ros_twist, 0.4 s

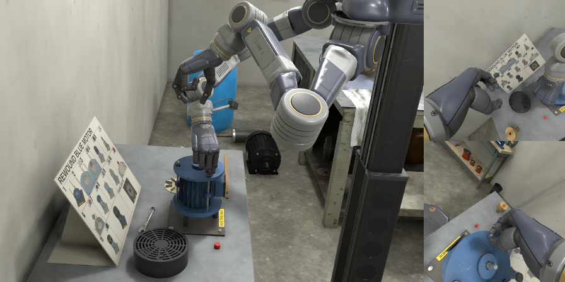R 396 52 207, 0 0 -100, -26 97 0, 0, tips 13 37 124, 19 56 125, 6 44 74, -10 41 66, -22 40 59. L 443 165 472, 2 1 -100, -98 17 -2, 26, tips 15 -27 124, 24 -67 125, 7 -67 125, -10 -40 66, -21 -39 59. Base. Camera 406 1308 898, -1 -90 -43, -100 -2 5

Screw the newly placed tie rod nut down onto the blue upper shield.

right_twist: {linear: {x: 0.000, y: 0.000, z: 0.000}, angular: {x: 0.00, y: 0.00, z: 0.00}}
right_gripper: {position: 0.006}
right_thumb: {thumb_x: -0.015, thumb_y: -0.022, thumb_z: 0.003}
right_index: {index_x: 0.009, index_y: 0.020, index_z: 0.004}
right_middle: {middle_x: 0.000, middle_y: 0.000, middle_z: 0.000}
right_ring: {ring_x: 0.000, ring_y: 0.000, ring_z: 0.000}
right_little: {little_x: 0.000, little_y: 0.000, little_z: 0.000}
left_twist: {linear: {x: 0.000, y: 0.000, z: 0.000}, angular: {x: 0.00, y: 0.00, z: 0.00}}
left_gripper: {position: 0.026}
left_thumb: {thumb_x: 0.000, thumb_y: 0.000, thumb_z: 0.000}
left_index: {index_x: 0.000, index_y: 0.000, index_z: 0.000}
left_middle: {middle_x: 0.000, middle_y: 0.000, middle_z: 0.000}
left_ring: {ring_x: 0.000, ring_y: 0.000, ring_z: 0.000}
left_little: {little_x: 0.000, little_y: 0.000, little_z: 0.000}
cmd_vel: {linear: {x: 0.000, y: 0.000}, angular: {z: 0.000}}
